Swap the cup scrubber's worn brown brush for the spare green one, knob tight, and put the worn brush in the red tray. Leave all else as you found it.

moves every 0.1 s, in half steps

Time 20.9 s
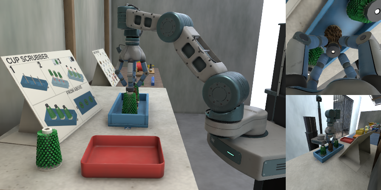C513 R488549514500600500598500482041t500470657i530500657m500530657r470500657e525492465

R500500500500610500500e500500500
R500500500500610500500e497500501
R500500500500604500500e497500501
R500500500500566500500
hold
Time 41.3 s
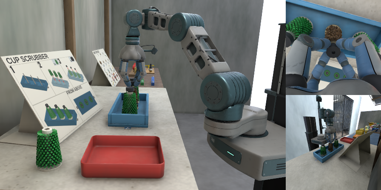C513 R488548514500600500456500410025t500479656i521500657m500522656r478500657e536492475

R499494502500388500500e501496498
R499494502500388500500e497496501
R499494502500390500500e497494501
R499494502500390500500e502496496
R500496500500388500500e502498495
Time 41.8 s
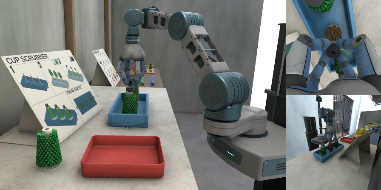C513 R487547514500600500546500411025t500479656i521500657m500522656r478500657e536491475

R500500500500396500500
R500496500500434500500e501496498
R500490500499476502500
hold
hold
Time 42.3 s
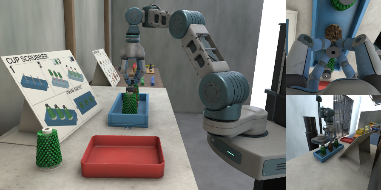C513 R487546514500600500583500444024t500479656i521500657m500521656r478500656e536490474

R499500502
hold
hold
R500486500500506500500
R499472502500514500500
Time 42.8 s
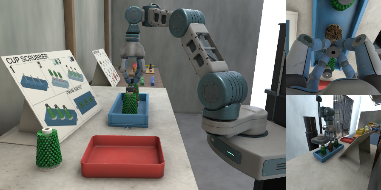C513 R487544514500600500581500441024t500479656i521500657m500521656r478500656e536488474

R501454518500524500500
R504448539500530500500
R510464570500524500500
R512486594500514500500
R513498607500510500500
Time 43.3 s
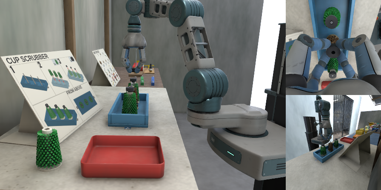C513 R489536527500600500569500428024t500479656i521500657m500521656r478500656e536479482

R512500609500510500500
R512500609500510500500
R511500606501510503500
R509498592501508503500
R507498576502506501500
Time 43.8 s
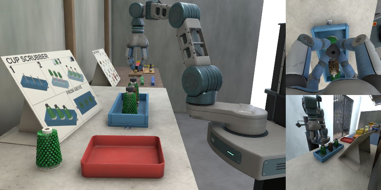C513 R492536557500600500562499421024t500479656i521500657m500521656r478500656e538479505

R506498569502506501500e528502563
R505498575502506501500e529506566
R514498590502508501500e513520572
R510508593499510502500e496534575
R504526592499512502500e488546578
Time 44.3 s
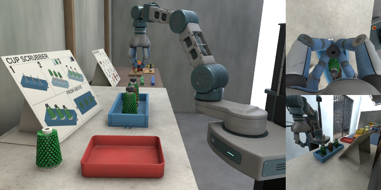C513 R494537579500600499556499417024t500479656i521500657m500521656r478500656e541484524

R504552583502512501500
R502580563502514501500r525500485
R497596536502514501500e505518527
R496604518502514501500e506510516
R498604508502514501500
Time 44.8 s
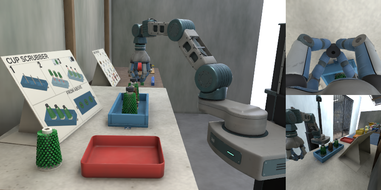C513 R494560591501600499545499410024t500479656i521500657m500521656r478500656e540492536

R495600502502512501500
R493584501502510501500
R497562503
R498540499501504503500
R499530497
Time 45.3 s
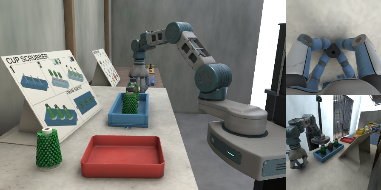C513 R493577591500600500539500408024t500479656i521500657m500521656r478500656e538495538

R500518500
R498512499
Rm500475485r526500484
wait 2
R498510499t500508496i486500493m500486493r514500493
R498508499t500500501i500500501m500500501r500500501
Rt500498500i502500500m500502500r498500500
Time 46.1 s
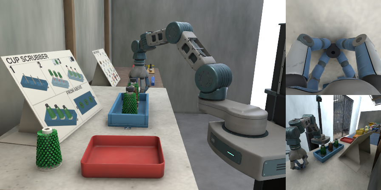C513 R493578592500600501538501408025t500478656i521500656m500522656r477500656e538495538

R500504500t500496500i504500500m500504500r496500500
R500492500498498499500t500489500i512500500m500511500r489500500
R500472500498496499500t500475500i526500500m500525500r475500500
R500436500500492500500t500480501i522500501m500520501r480500501
R501408498500488500500t500489500i512500500m500512500r489500500
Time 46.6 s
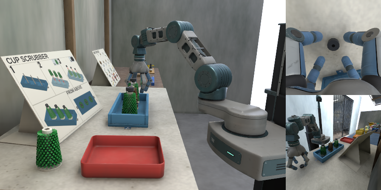C513 R493569592500600500542500409071t500455657i544500657m500544657r456500657e539494537

R501394498500486500500t500498500i503500500m500503500r497500500
R500390496500486500500
R499390484500484500500
R496398465498484499500
R495422434498486499500e514474469
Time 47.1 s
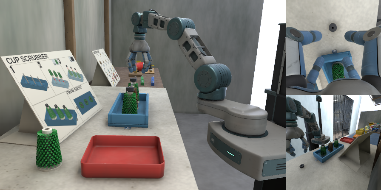C513 R493541586499600500554501416073t500454657i545500657m500545657r454500657e540491534

R490450405498486499500
R494474392501488498500
R490490388499490497500e537456438
R490498397498494499500e544478467
R495500410498494499500e542496491
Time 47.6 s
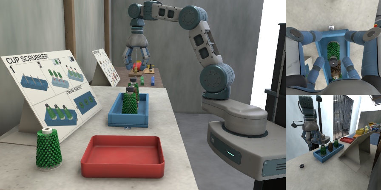C513 R491536561500600500561501421073t500454657i545500657m500545657r454500657e550480520

R494504407498494499500e536502492
R491506395500492500500e531496481
R493508387500492500500e527494470
R494510383498492499500e520492465
R493514387498492499500e514496465
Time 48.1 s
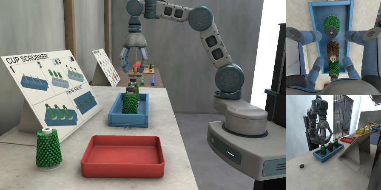C513 R489535534500600501566501425073t500454657i545500657m500545657r454500657e558481516

R491520390498492499500e511504461
R494538407498494499500e507504466
R496566441500496500500e509506476
R497582472
R500578491
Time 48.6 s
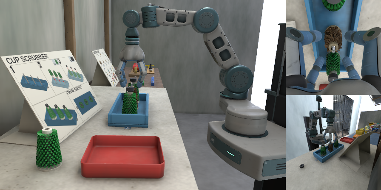C513 R487548514501600501570500428073t500454657i545500657m500545657r454500657e559483509

R501562498
R500548500
R500530500499500502500
R500514500
hold
